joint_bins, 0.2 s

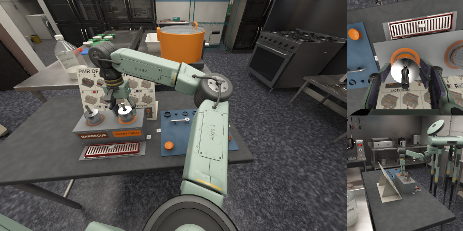R joints 4 106 -76 97 -72 101 -98, 566 363 959, 0 0 -100, -25 97 0, 69. Torso joints 600. Base. Camera 235 25 1334, 69 22 -69, 30 -95 0

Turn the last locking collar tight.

127 125 130 128 126 130 44 147 129 128 128 128
